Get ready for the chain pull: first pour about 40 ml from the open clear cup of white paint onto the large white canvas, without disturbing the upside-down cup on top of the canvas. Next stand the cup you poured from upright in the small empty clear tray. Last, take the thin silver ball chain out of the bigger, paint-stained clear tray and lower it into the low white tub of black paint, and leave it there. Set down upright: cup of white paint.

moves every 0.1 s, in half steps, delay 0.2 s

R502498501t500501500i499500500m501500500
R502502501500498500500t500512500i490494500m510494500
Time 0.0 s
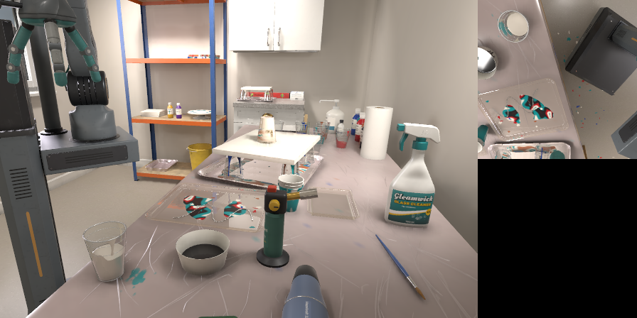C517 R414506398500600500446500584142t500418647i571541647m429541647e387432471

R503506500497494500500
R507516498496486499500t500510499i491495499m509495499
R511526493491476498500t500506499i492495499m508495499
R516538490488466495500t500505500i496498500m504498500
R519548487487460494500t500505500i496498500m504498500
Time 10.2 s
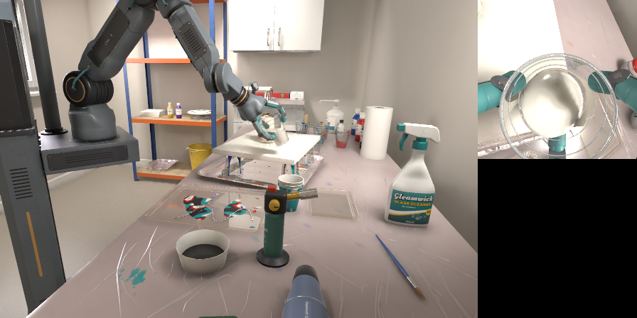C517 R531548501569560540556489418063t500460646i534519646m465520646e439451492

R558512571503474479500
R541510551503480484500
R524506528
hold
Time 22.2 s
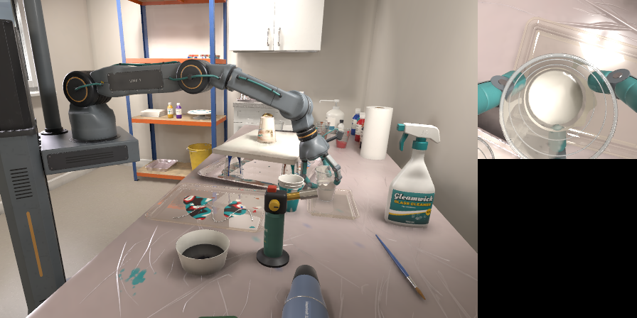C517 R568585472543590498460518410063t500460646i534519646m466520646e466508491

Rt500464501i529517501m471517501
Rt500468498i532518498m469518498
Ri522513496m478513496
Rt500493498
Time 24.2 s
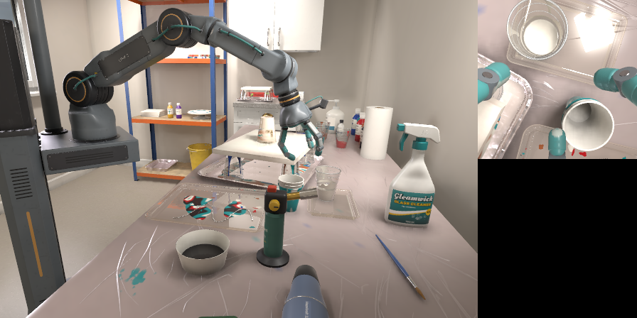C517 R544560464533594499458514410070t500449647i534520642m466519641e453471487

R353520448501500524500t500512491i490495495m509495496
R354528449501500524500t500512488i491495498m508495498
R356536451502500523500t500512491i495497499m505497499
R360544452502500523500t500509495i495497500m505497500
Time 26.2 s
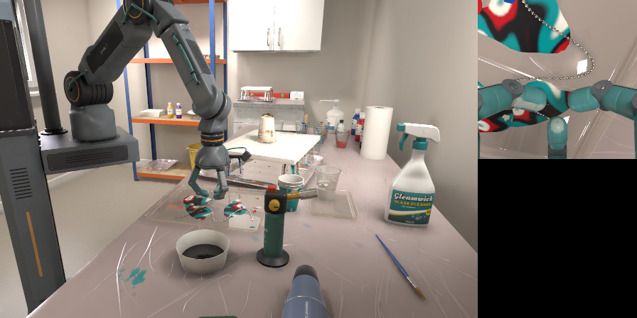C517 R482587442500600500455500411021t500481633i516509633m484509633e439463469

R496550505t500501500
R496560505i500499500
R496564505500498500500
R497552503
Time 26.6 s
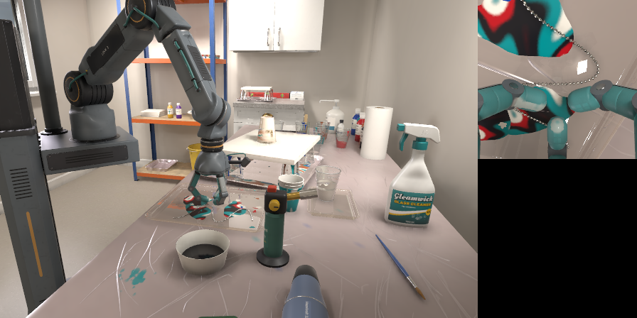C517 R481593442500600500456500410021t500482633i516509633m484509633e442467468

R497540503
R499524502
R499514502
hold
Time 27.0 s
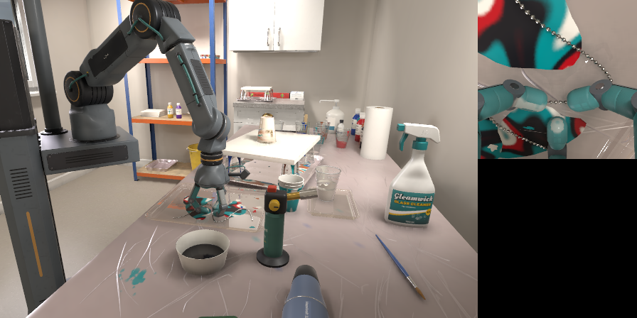C517 R481601443500600500456500410020t500482633i516509633m484509633e444472466

R499504502
hold
Ri500501500
hold
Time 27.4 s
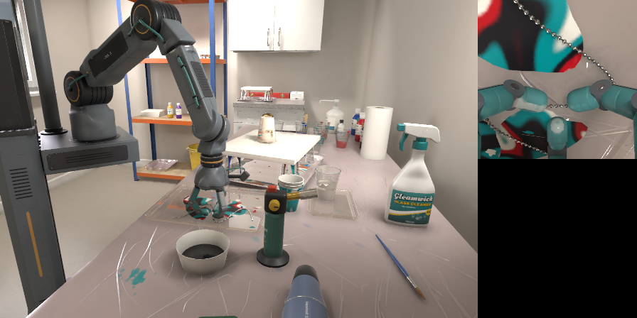C517 R481601443500600500456500410020t500482632i516509632m484509632e444473466

hold
R499502502t500504500i496498500m504498500
R499500502
Rt500504500
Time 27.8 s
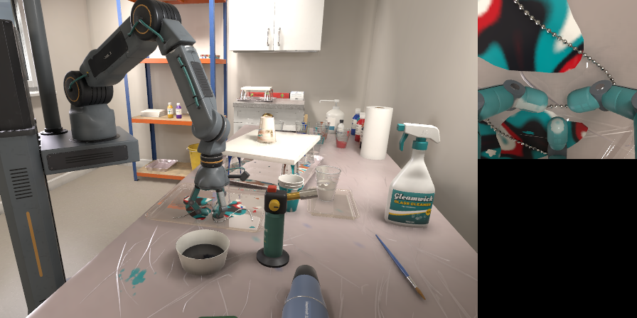C517 R481601443500600500456500410018t500483632i515509632m485509632e444473466

Rt500503501i496498501m504498501
Rt500503501m503498501
Rt500504500i496498500m504498500
Rt500504500i496497500m504497500
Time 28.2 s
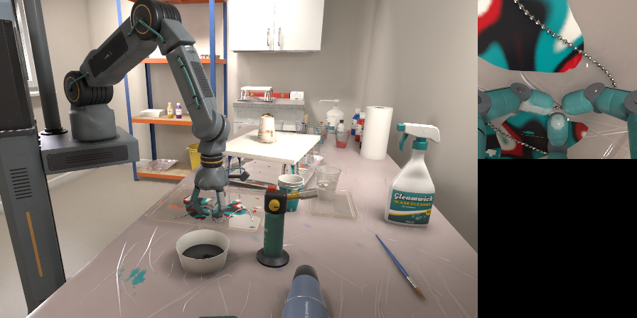C517 R481601443500600500456500410007t500488632i510506633m490506632e444473466

Rt500504500i496497500m504497500
Rt500504500i496498500m504498500
Rt500505500i496498500m504498500
Rt500505500i495497500m505497500
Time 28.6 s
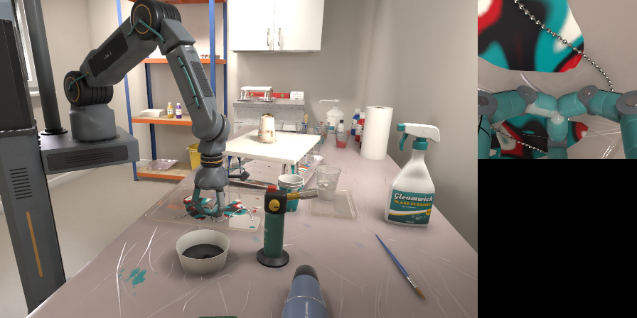C517 R481601443500600500456500410000t500492633i507504633m493504633e444473466

R500500500t500500499i497498499m501499499
R500500500t500504497i495497496m505497496
R499494502t500507496i492495494m508495494
R499482502t500508495i490495493m510494493
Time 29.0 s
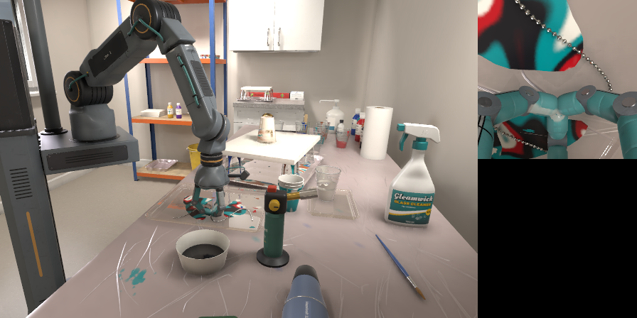C517 R481601442500600500456500410000t500493634i506503634m493504634e444472467

R499466502t500508495
R500452500m510494492
R499442502i491494492
R499440502
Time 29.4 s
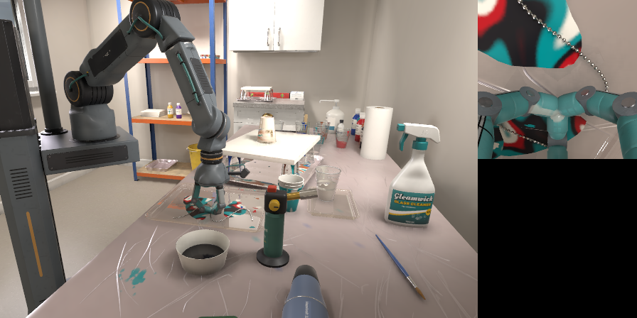C517 R481597443500600500457500410000t500494634i506504634m493504634e443470467

R499448502
R499462502
R499476502
hold
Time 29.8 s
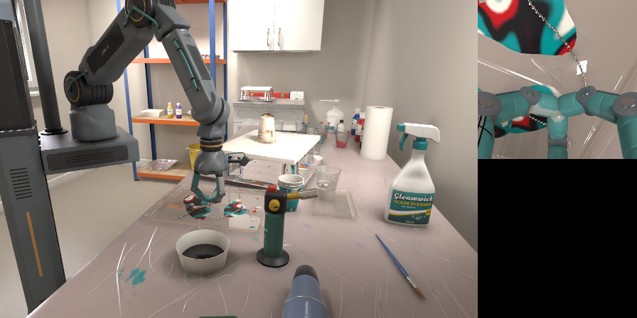C517 R481589443500600500456500410000t500494634i506504634m493504634e440464469

hold
hold
hold
R500492500
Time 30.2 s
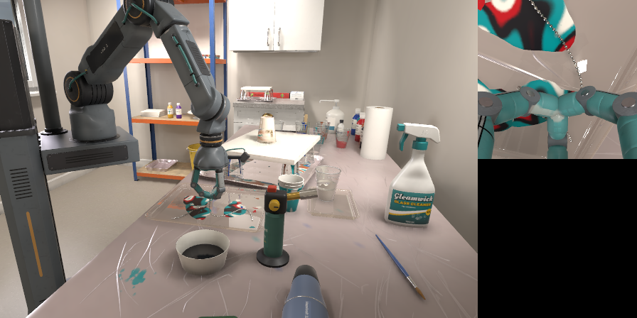C517 R481587443500600500456500410000t500494634i506504634m493504634e439463470

R500484500
R500470500
R499456502
R499438502
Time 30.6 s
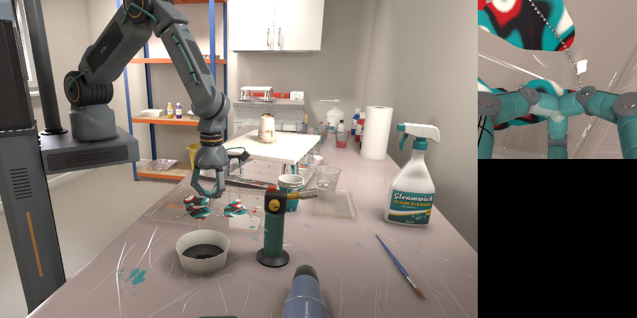C517 R481586443500600500457500410000t500494634i506504634m493504634e439462470

R500422500
R498406499
R498392496498498499500
R498380490
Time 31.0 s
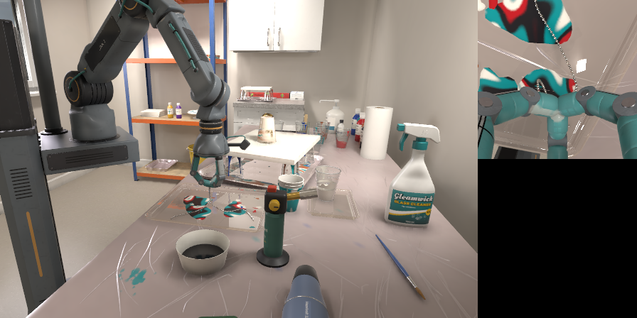C517 R481575442500600500457500410000t500494634i506504634m493504635e435456472

R499372486497496497500
R499370476497496497500
R499372467497496497500
R499380455494496498500
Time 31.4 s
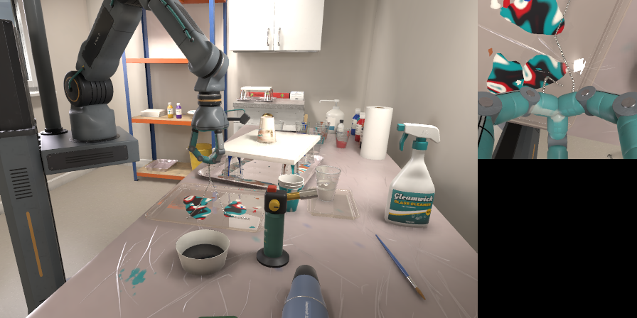C517 R481557440502600498458499409000t500494634i506504634m493504635e427447476

R498386443494494498500
R499396431494494498500
R499404418495494496500
R500418408494494495500
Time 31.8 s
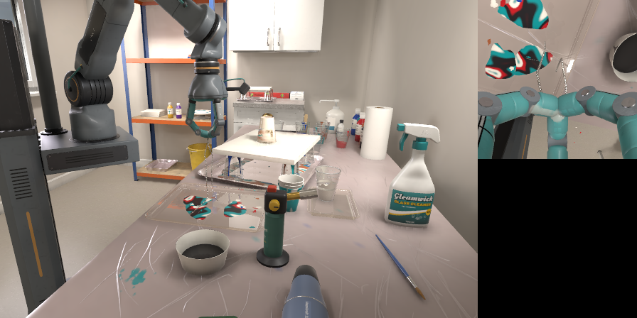C517 R481539432503600496461497408000t500494634i506504634m493504635e421443477

R499428399494494495500
R500442392493494496500
R499454387493494496500
R499470387494494498500
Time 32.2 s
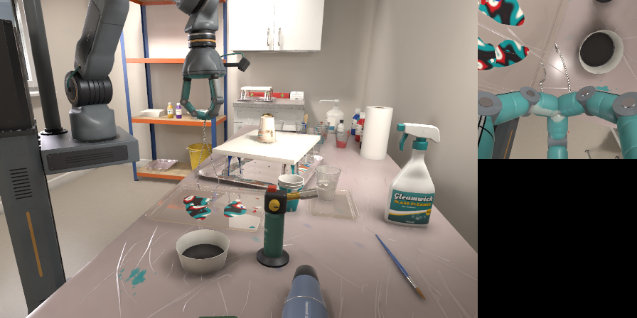C517 R481527417506600493464496407000t500494634i506504634m493504635e420444472

R498480391495494496500
R498492404495496496500
R499498415
R499504431497498497500
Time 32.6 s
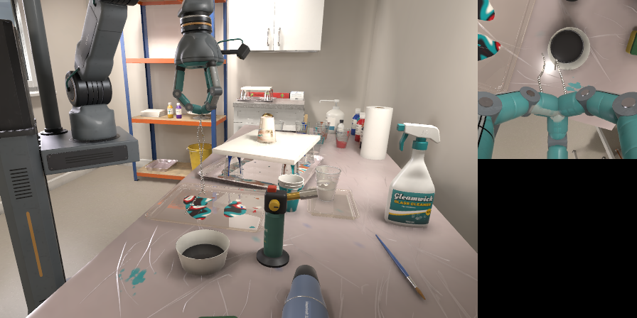C517 R481523400508599491466494406000t500494634i506504634m493504635e422452462

R500508445
R500510460498498499500
R499510476
R500506487
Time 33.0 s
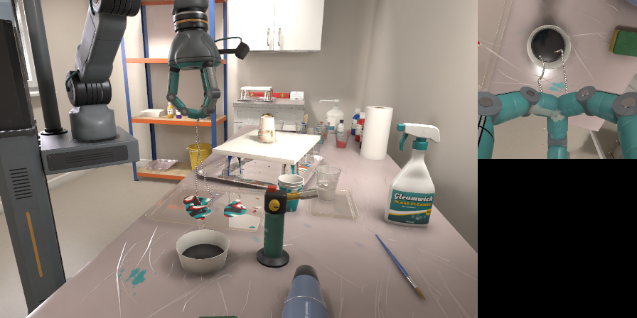C517 R481524390509599490467494406000t500494634i506504634m493504635e423459455

hold
hold
hold
hold
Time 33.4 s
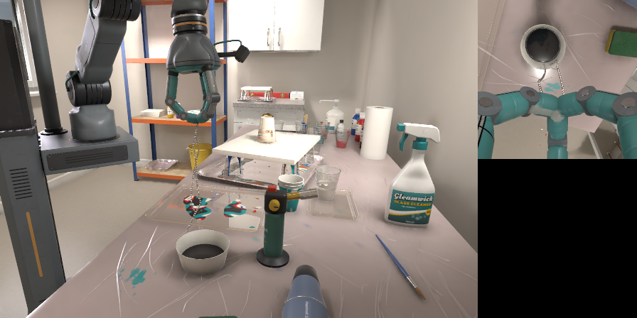C517 R481525388509599490468494406000t500494634i506504634m493504635e424461454

hold
hold
hold
hold
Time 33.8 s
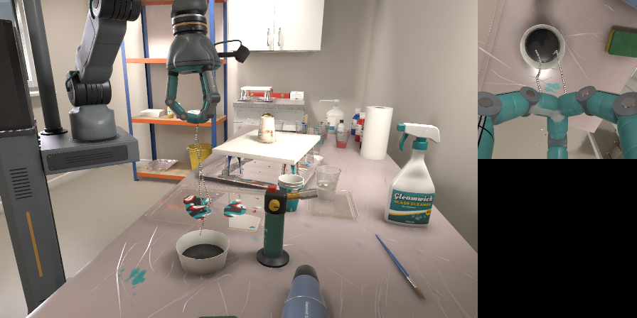C517 R481525388509599490468493406000t500494634i506504634m493504635e424461454

hold
hold
hold
hold
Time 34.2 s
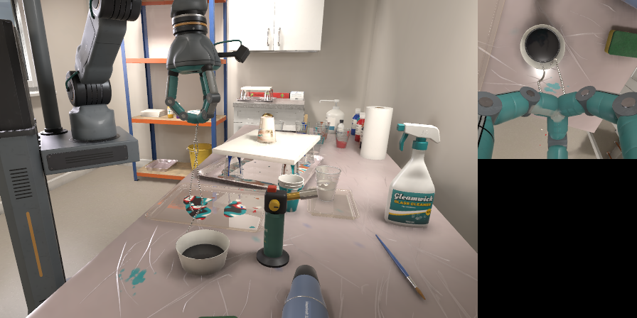C517 R481525388509599490468493406000t500494634i506504634m493504635e424461454

hold
hold
hold
hold
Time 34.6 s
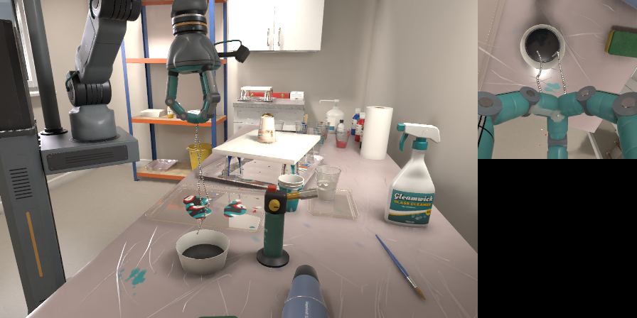C517 R481525388509599490468493406000t500494634i506504634m493504635e424461454

hold
hold
hold
hold
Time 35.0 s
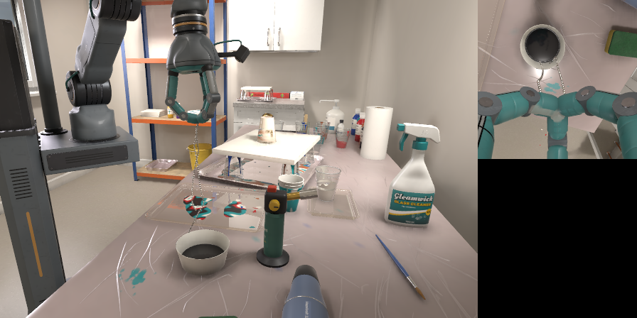C517 R481525388509599490468493406000t500494634i506504634m493504635e424461454

hold
hold
hold
hold
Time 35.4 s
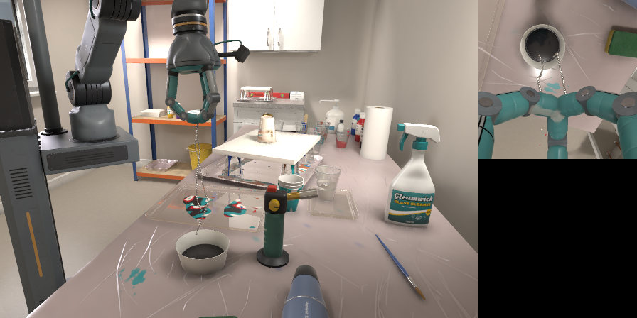C517 R481525388509599490468493406000t500494634i506504634m493504635e424461454

hold
hold
hold
hold
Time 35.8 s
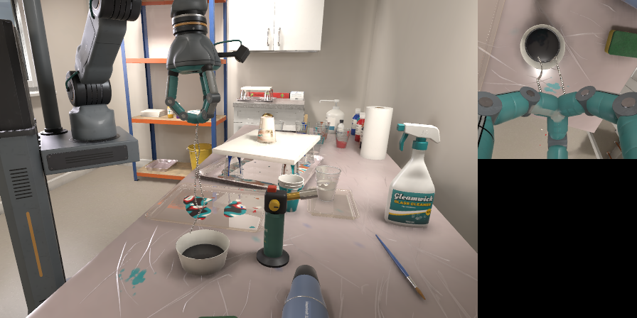C517 R481525388509599490468493406000t500494634i506504634m493504635e424461454

hold
hold
hold
hold
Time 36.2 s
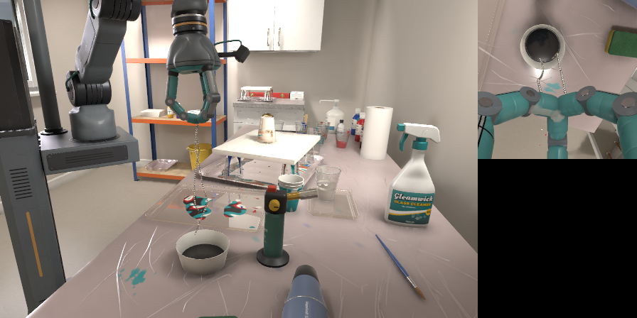C517 R481525388509599490468493406000t500494634i506504634m493504635e424461454

hold
hold
hold
hold
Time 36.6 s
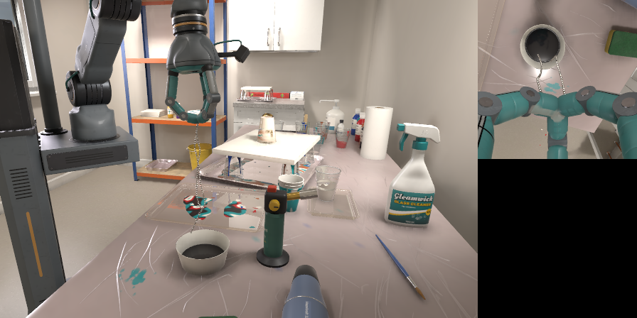C517 R481525388509599490468493406000t500494634i506504634m493504635e424461454

hold
hold
hold
hold
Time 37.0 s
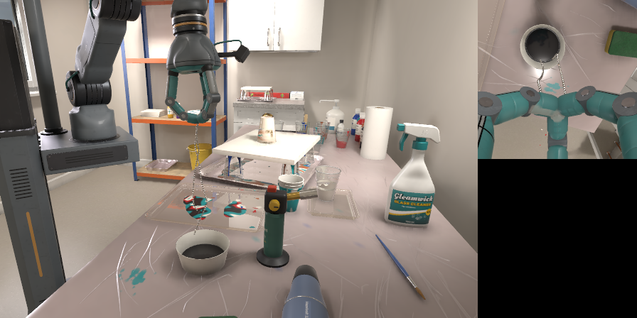C517 R481525388509599490468493406000t500494634i506504634m493504635e424461454

hold
hold
hold
hold
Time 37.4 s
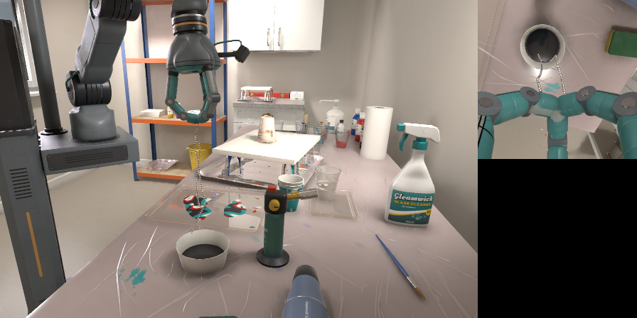C517 R481525388509599490468493406000t500494634i506504634m493504635e424461454

hold
hold
R502502504
R502508504
